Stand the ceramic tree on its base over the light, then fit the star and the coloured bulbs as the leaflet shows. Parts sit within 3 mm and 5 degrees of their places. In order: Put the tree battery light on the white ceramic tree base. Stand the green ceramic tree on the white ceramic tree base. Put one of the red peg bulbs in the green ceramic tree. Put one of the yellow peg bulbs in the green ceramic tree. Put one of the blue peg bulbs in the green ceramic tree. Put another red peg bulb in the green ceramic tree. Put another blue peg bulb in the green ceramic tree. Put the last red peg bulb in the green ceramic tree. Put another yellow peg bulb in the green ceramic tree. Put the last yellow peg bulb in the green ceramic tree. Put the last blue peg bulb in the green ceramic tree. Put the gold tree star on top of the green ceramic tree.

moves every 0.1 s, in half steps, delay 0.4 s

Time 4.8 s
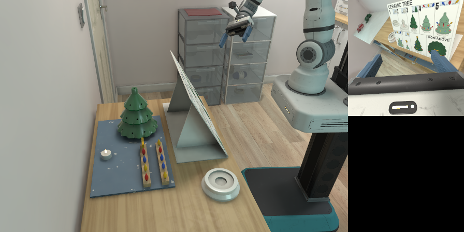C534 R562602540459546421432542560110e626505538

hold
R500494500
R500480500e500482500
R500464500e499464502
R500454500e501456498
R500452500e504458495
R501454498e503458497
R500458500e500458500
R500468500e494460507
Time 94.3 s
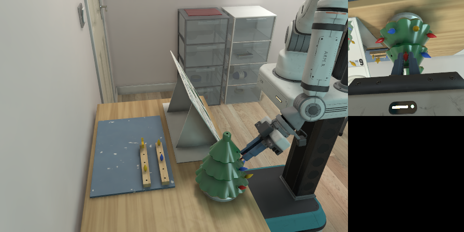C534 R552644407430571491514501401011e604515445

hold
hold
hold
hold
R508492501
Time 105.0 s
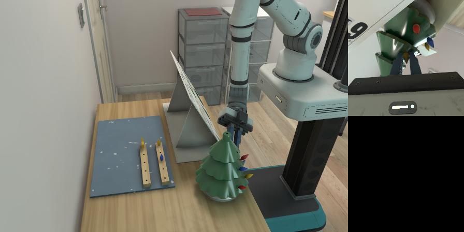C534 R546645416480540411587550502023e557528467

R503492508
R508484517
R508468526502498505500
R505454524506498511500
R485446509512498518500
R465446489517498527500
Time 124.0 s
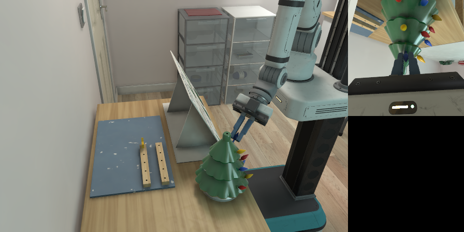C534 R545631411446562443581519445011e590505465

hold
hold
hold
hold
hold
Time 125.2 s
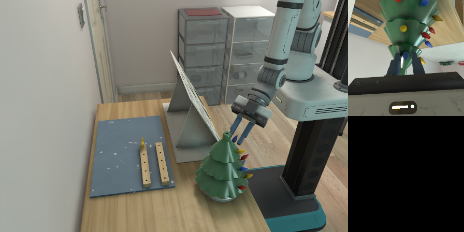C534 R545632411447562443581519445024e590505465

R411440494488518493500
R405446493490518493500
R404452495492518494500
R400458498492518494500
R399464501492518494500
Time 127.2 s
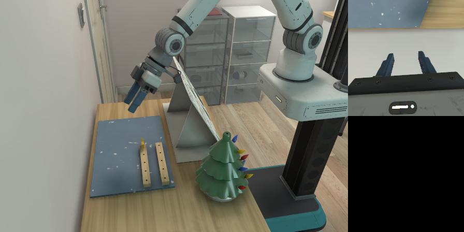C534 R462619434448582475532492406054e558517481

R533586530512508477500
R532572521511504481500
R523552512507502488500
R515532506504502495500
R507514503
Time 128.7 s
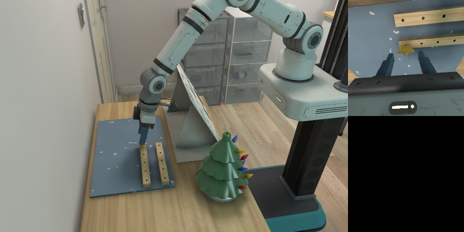C534 R470659447477597497517501401054e544537477

hold
R500500500501500498460
R500500500501500498460
R500500500500500500460
R500500500499500502460
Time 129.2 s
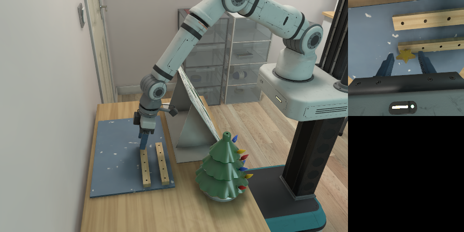C534 R470663447477597497517501401054e543540477

R500500500500500500460
hold
hold
hold
R502488501
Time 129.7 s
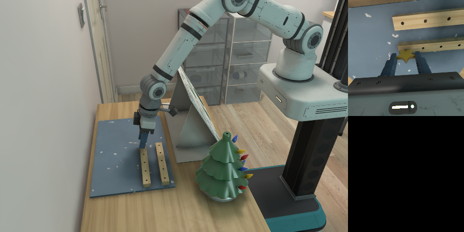C534 R470664447477597497517501401040e543540476

R500474500
R495456496499500502500
R490440489498502504500
R484422478496506505500
R482410466496508505500
R496406455497510503500
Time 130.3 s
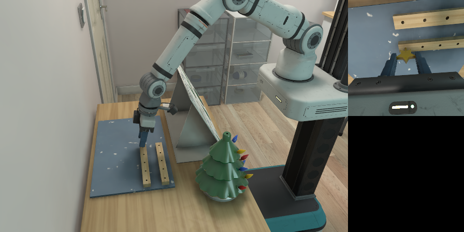C534 R469660447478597497517501401040e544537477

R514412447497510503500
R537424446500510500500
R559436445502508496500
R574450445502506495500
R583460449502504495500
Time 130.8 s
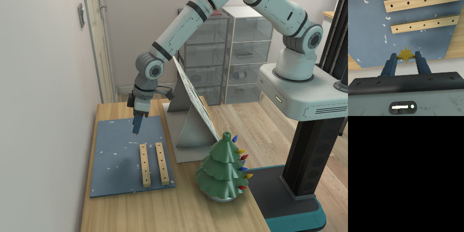C534 R467637438474596495510498401040e552527476

R588468454502502495500
R594472456502500495500
R595474459502498495500
R596472461502496495500
R597472464503494497500
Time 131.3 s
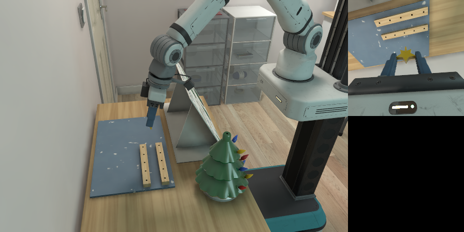C534 R485623424476597498504499400040e566516471

R598472467503494499500
R597472468501494498500
R594474469498492499500
R586478472497492501500
R573484478497494501500
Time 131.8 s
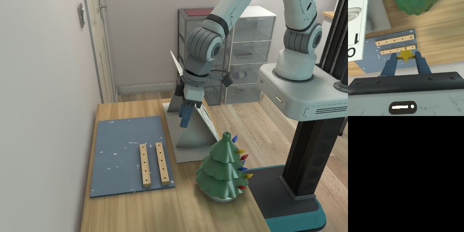C534 R511615413479598500507502400040e581507469

R548496484498496499500
R526506492498496499500
R509508495
hold
hold
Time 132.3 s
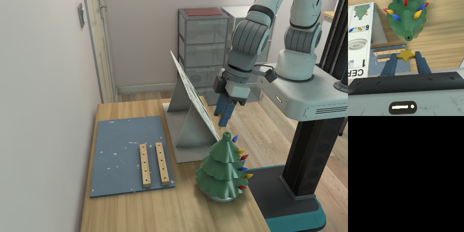C534 R534609405478597497513500401040e593501470

hold
R500502500501500503500
R502506501501498503500
R502508501
R499510502
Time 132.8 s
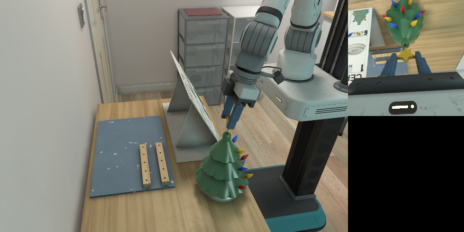C534 R536610404478598496515500401040e593501469

R499510502
R500508500
hold
hold
hold
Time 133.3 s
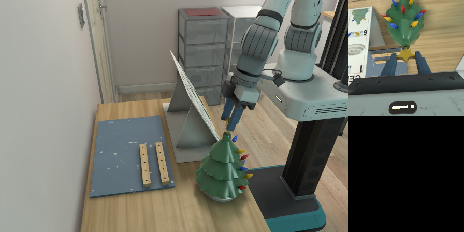C534 R536613404477597497516500401040e593501469

R500506500
R500514500
R500514500
R500506500500500500514
hold
R500500500
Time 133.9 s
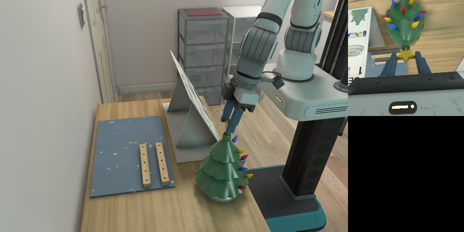C534 R536615404477597497516500401040e592502468

hold
hold
hold
R502488501500500500516
R504476502
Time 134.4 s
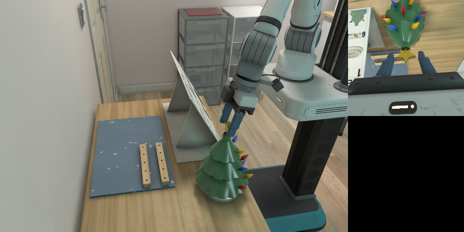C534 R536616404477597497516500401054e592502467

R514458502
R529448504503500499500
R560458509505500498500
R590476513505500498500
R603484515
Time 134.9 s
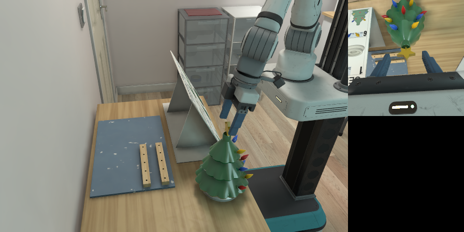C534 R537611405477597497516500401070e594500470

R602484516
R592484514497500501500
R578486512496500500500
R553490508
R531494505498500499500
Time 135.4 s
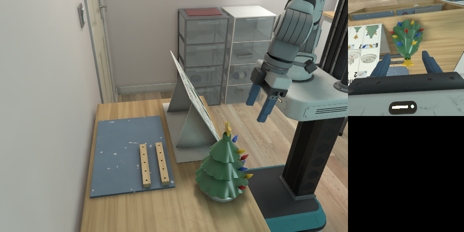C534 R560603408478598499516503401070e607493477

R514498502
hold
hold
hold
hold
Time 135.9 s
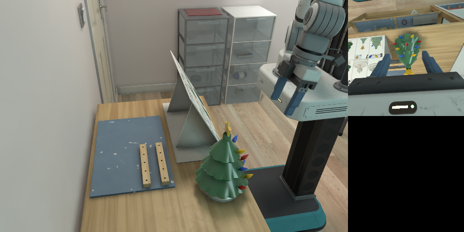C534 R573601410477597497516500401070e613490483

hold
hold
hold
hold
hold
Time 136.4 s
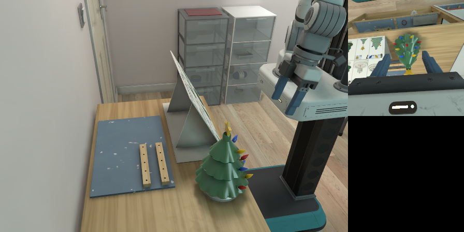C534 R573601410477597497516500401070e613490483

hold
hold
hold
hold
hold
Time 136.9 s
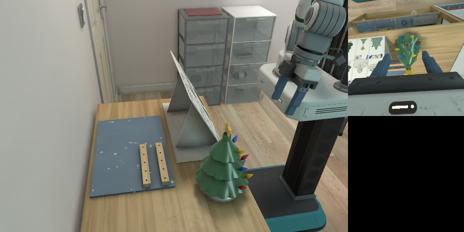C534 R573601410477597497516500401070e613490483

done
